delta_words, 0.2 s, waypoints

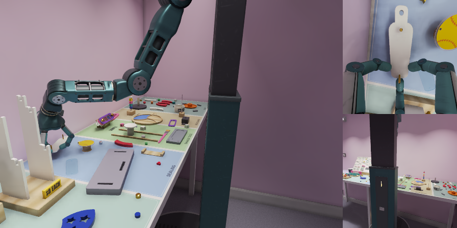R -426 396 777, 0 100 0, 87 0 -49, 37, tips 0 -29 137, 24 14 136, -21 12 135. Base. Camera 428, 1 30 95, 100 -3 0

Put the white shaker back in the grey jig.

R up 12 cw 1 close 14t500503498i496496498m500499500 B501500501
